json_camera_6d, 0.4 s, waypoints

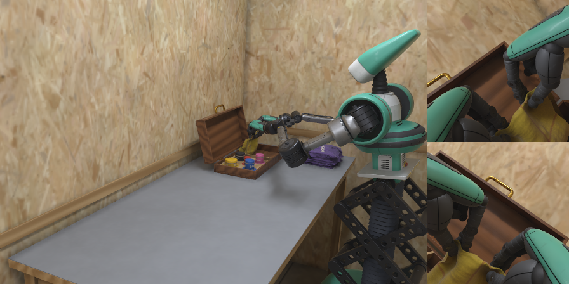R 230 -50 2335, -63 74 22, -77 -63 -9, 0, tips 19 44 123, 21 59 127, 8 54 125, -10 43 56, -22 41 51. L 199 -30 2272, -38 63 68, 49 76 -43, 0, tips 17 -37 125, 25 -51 126, 5 -46 125, -10 -43 56, -22 -42 51. Base. Camera 690, 2 -96 -26
{"right": {"position": [0.230, -0.050, 2.335], "rotation": [-0.071, 0.227, -0.971, -0.769, -0.632, -0.091], "gripper": 0.000, "thumb": [0.019, 0.044, 0.123], "index": [0.021, 0.059, 0.127], "middle": [0.008, 0.054, 0.125], "ring": [-0.010, 0.043, 0.056], "little": [-0.022, 0.041, 0.051]}, "left": {"position": [0.199, -0.030, 2.272], "rotation": [0.784, -0.164, 0.598, 0.487, 0.760, -0.430], "gripper": 0.000, "thumb": [0.017, -0.037, 0.125], "index": [0.025, -0.051, 0.126], "middle": [0.005, -0.046, 0.125], "ring": [-0.010, -0.043, 0.056], "little": [-0.022, -0.042, 0.051]}, "base": [0.000, 0.000, 0.000]}

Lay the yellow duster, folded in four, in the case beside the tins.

{"right": {"position": [0.281, 0.000, 2.322], "rotation": [-0.073, 0.190, -0.979, -0.827, -0.560, -0.047], "gripper": 0.000, "thumb": [0.020, 0.073, 0.107], "index": [0.020, 0.038, 0.118], "middle": [0.005, 0.040, 0.117], "ring": [-0.010, 0.043, 0.056], "little": [-0.021, 0.041, 0.052]}, "left": {"position": [0.250, 0.019, 2.258], "rotation": [0.780, -0.207, 0.591, 0.544, 0.690, -0.477], "gripper": 0.000, "thumb": [0.017, -0.057, 0.117], "index": [0.021, -0.040, 0.121], "middle": [0.005, -0.039, 0.121], "ring": [-0.010, -0.044, 0.055], "little": [-0.021, -0.042, 0.051]}, "base": [0.000, 0.000, 0.000]}
